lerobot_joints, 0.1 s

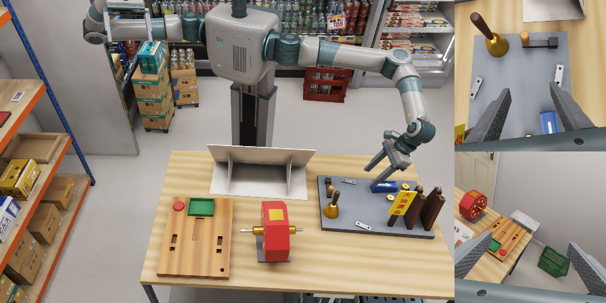R joints 91 53 -29 128 -86 90 23, 510 -196 611, 65 56 -51, 72 -66 20, 128. L joints 94 109 -103 88 -66 78 -87, 310 714 151, 20 -36 -91, -87 -49 0, 66. Torso joints 804. Base. Camera 1337 666 1216, -60 -35 -72, -48 88 -3
{"right_j1.pos": 91.1, "right_j2.pos": 52.6, "right_j3.pos": -29.1, "right_j4.pos": 127.8, "right_j5.pos": -86.3, "right_j6.pos": 89.9, "right_j7.pos": 23.2, "right_grip.pos": 100, "left_j1.pos": 94.3, "left_j2.pos": 109.5, "left_j3.pos": -103.3, "left_j4.pos": 87.7, "left_j5.pos": -66.2, "left_j6.pos": 78.1, "left_j7.pos": -86.9, "left_grip.pos": 51, "t1.pos": 803.9, "forward.pos": 0.0, "left.pos": 0.0, "turn_left.pos": 0.0}

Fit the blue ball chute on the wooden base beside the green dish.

{"right_j1.pos": 91.1, "right_j2.pos": 52.6, "right_j3.pos": -29.1, "right_j4.pos": 127.8, "right_j5.pos": -86.3, "right_j6.pos": 89.8, "right_j7.pos": 23.2, "right_grip.pos": 100, "left_j1.pos": 94.4, "left_j2.pos": 111.0, "left_j3.pos": -106.1, "left_j4.pos": 83.0, "left_j5.pos": -65.2, "left_j6.pos": 78.2, "left_j7.pos": -93.5, "left_grip.pos": 51, "t1.pos": 804.1, "forward.pos": 0.0, "left.pos": -0.1, "turn_left.pos": 0.0}
